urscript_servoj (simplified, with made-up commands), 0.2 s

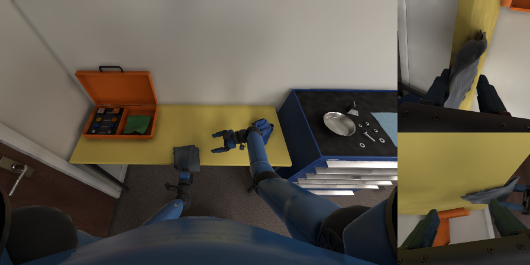R joints 7 23 50 56 -82 -106, 555 -89 60, 6 82 -56, -100 8 0, 90. L joints -42 -13 74 -91 -38 20, 448 71 10, 93 -1 -36, 36 0 93, 49. Torso joints 774. Base. Head 0 57. Camera 100 0 887, 54 0 -84, 0 -100 0
right: servoj([0.1226, 0.3929, 0.8702, 0.9850, -1.4351, -1.8514])
right: rq_move(11)
left: servoj([-0.7303, -0.2289, 1.2991, -1.5969, -0.6633, 0.3472])
left: rq_move(121)
set_torso([0.774])
set_base([0.000, 0.000, 0.0000])
set_head([-0.0003, 1.0013])

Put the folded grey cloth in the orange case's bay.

right: servoj([0.1225, 0.3924, 0.8713, 0.9848, -1.4352, -1.8509])
right: rq_move(10)
left: servoj([-0.7380, -0.2347, 1.3067, -1.5912, -0.6700, 0.3446])
left: rq_move(194)
